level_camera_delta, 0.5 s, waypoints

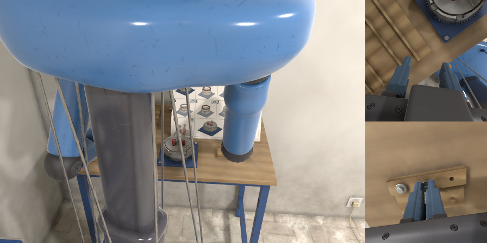R 231 877 1099, 1 100 0, -100 1 7, 9. L -158 776 1029, 14 94 31, 61 17 -77, 50. Base. Camera 920, 1 56 83, 100 -1 0

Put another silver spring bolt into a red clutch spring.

R474449502511462498491 L500500500 B500500500
